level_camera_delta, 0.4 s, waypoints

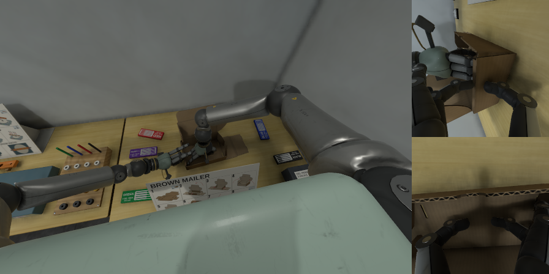R -10 736 330, 0 100 -1, -96 0 -27, 35, tips 0 -28 129, 23 97 134, 0 25 130, -23 97 134. L -116 693 299, 81 43 40, -41 90 -12, 15, tips 0 15 127, 23 -96 134, 0 -18 131, -23 -96 135. Base. Head -12 58. Camera 1537, 0 85 53, 100 0 0

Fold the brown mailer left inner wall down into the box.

R496502500500499501497t500502500i500512489m500499500r500511490 L500508499499499501485t500500500i500503502m500508498r500499499 B500500500
